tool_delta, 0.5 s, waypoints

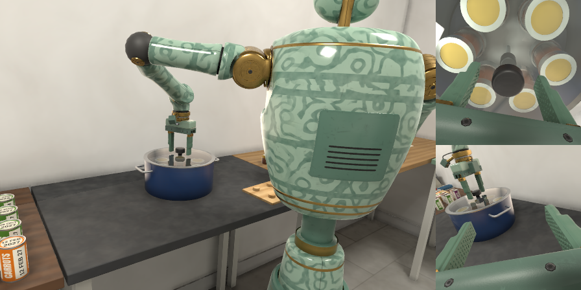R 249 286 1295, -100 1 5, 5 0 100, 90. L -128 326 1167, 0 100 0, -88 0 47, 70. Base. Camera 479, 1 25 97, 100 -6 0

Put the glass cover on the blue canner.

R500500500 L463464435 B500500500
